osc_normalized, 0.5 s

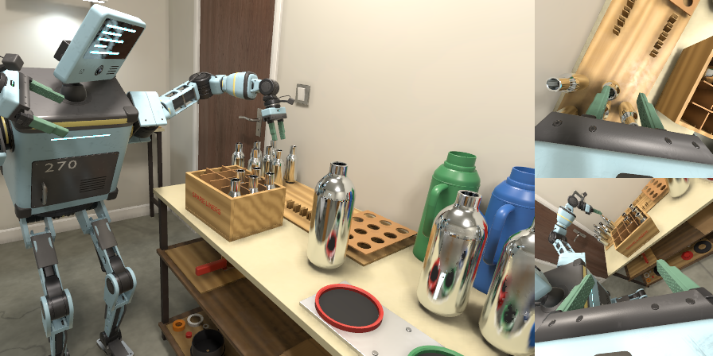R 436 -123 392, -6 88 -48, 84 -21 -50, 110. L 358 705 246, 35 3 -94, 14 -99 2, 48. Base. Camera 1337 -351 542, -66 68 -32, 70 71 8

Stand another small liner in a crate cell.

[0.000, 0.000, 0.000, 0.000, 0.000, 0.000, -1.00, -0.052, 0.118, -0.098, -0.004, -0.016, 0.048, 0.13, 0.000, 0.000, 0.000]
